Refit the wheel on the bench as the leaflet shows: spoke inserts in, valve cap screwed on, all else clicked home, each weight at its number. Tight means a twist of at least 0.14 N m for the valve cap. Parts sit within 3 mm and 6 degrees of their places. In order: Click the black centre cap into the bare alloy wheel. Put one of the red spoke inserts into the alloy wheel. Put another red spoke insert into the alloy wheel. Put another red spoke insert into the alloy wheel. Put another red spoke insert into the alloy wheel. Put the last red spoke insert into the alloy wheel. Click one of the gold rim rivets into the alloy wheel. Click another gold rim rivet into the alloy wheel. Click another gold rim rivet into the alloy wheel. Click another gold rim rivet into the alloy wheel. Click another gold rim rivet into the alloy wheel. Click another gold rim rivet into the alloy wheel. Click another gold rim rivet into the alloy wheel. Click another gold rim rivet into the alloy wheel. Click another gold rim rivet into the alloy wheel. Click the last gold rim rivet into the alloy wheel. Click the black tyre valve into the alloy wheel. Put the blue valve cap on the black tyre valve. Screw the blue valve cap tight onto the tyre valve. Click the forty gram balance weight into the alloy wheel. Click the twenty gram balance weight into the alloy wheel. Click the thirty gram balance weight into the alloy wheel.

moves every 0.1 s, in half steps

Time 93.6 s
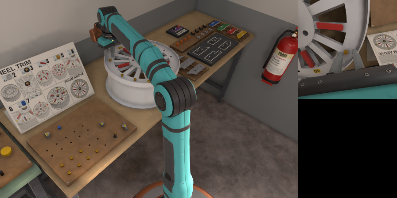C544 R459686511500600500435500424028

R497468371
R497484347
R496498339
R498510338
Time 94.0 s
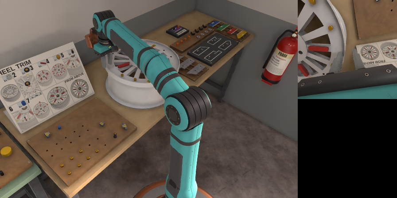C544 R458683486500600500435501424028

R498516338
R498522338
R496528339
R498534341
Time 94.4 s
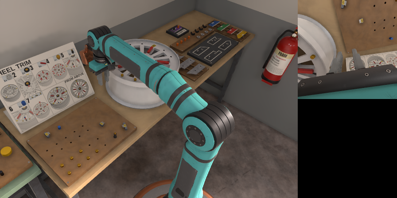C544 R458687458501600501435501424028

R498540344
R499546345
R497552347
R497560349
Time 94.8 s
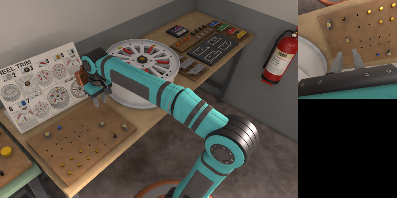C544 R457695430501600501435501424028

R498568354
R497580365
R498588378498500501500
R499592403
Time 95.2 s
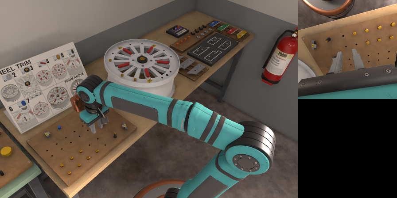C544 R457709406501600501435501424028

R500588429
R499574459
R500558479
R501532492
